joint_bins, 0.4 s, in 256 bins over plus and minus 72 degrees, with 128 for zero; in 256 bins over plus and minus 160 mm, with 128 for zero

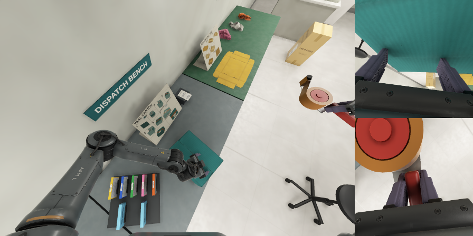R joints 103 58 -139 23 -54 51 -135, 523 -765 492, 40 7 -91, 46 -88 13, 26. L joints 59 11 -109 107 -32 -45 91, 284 -144 255, 22 -51 -83, 92 40 0, 94. Torso joints 761. Base. Head 0 64. Camera 222 0 1003, 44 0 -90, 0 -100 0

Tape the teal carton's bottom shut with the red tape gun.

128 128 128 128 128 128 128 0 126 124 130 125 126 126 130 255 128 134 143 127 128 128
